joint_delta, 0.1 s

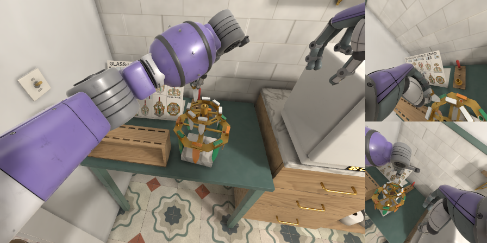R joints 89 53 -35 115 73 -103 33, 459 -221 1242, 0 0 -100, 97 25 0, 41, tips 15 19 124, 23 75 125, 7 75 126, -10 40 66. L joints 92 3 -64 62 26 -104 86, 624 38 1085, 3 0 -100, -73 -69 -2, 7, tips 14 -35 124, 23 -57 125, 6 -57 125, -10 -43 55. Torso joints 504. Base. Camera 123 12 1400, 70 10 -71, 14 -99 0

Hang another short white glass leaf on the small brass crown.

Rt500499500i500500500m500500500r500500500 L495500499500497504502493t501487496i499507497m500506497r500500500
